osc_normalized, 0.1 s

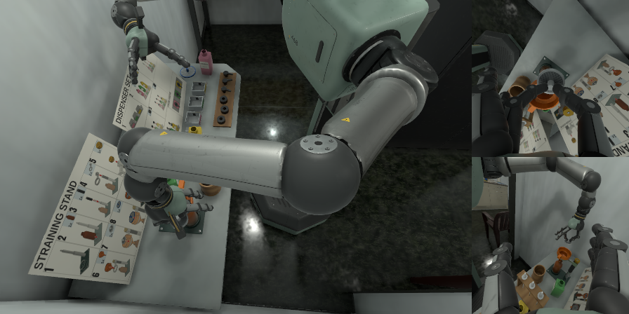R 510 -120 1296, -18 98 -11, 92 21 33, 126, tips 0 -75 145, 23 74 147, 0 74 147, -23 74 147. L 612 227 1119, 2 1 -100, 99 11 2, 5, tips 0 12 144, 23 -87 141, 0 -11 146, -23 -78 145. Base. Camera 500 471 1794, -13 -45 -88, -92 38 -6

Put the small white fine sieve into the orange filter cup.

[0.002, -0.002, -0.001, 0.000, 0.000, 0.000, -1.00, 0.000, 0.000, 0.000, 0.000, 0.000, 0.000, 0.000, 0.000, 0.000, 0.000, 0.000, 0.000, -0.010, -0.095, -0.020, 0.001, -0.009, -0.038, 1.00, 0.000, 0.000, 0.000, 0.000, 0.010, 0.004, 0.000, 0.000, 0.000, 0.000, 0.000, 0.000, 0.000, 0.000, 0.000]
